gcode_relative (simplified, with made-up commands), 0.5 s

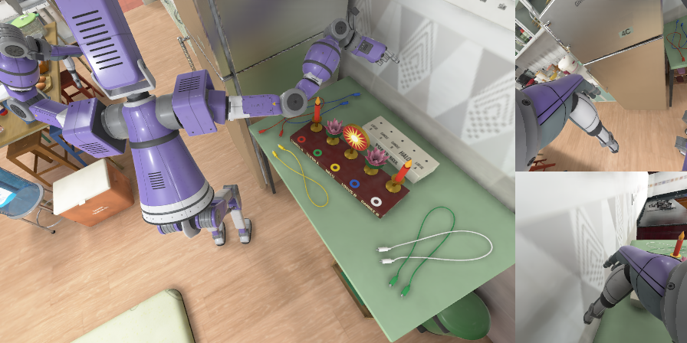R 260 -869 271, 34 -63 -70, -86 -51 5, 71, tips 15 -12 123, 16 105 124, 6 44 75, -10 40 66. L 267 217 429, 0 0 -100, -82 57 0, 96, tips 15 12 123, 21 -106 124, 4 -106 125, -13 -107 122. Base. Camera -556 -434 924, 51 11 -85, -8 -98 -17

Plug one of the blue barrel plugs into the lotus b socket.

T1 G91 G1 X34.8 Y61.5 Z-56.5 A0.4 B-3.3 C-7.2 S38.1
T1 M100 (thumb) 0.2 19.6 -10.7
T1 M100 (index) -0.3 -22.0 -14.7
